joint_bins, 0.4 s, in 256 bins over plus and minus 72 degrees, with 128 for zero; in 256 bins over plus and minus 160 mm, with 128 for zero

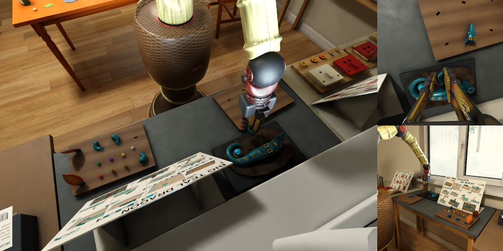R joints 10 22 36 82 12 38 -2, 632 -74 94, 5 12 -99, 30 95 13, 23. Torso joints 195. Camera 806 -441 694, -43 27 -86, 56 83 -2

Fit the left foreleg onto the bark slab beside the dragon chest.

120 136 126 120 127 128 136 34 128
